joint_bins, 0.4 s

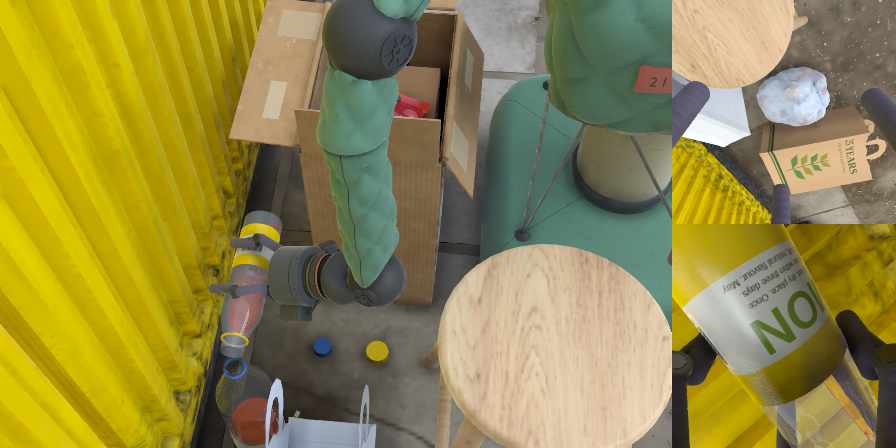R joints 43 79 26 56 60 -74 -103, 354 -598 355, -18 -89 -43, 8 42 -90, 77. L joints -25 47 8 83 -23 53 40, 553 -55 729, 0 0 -100, 0 100 0, 102. Torso joints 13. Camera 947 -302 1443, -53 -12 -84, -13 99 -6

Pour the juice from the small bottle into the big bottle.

128 128 127 128 130 128 124 186 128 128 128 128 128 128 128 255 128
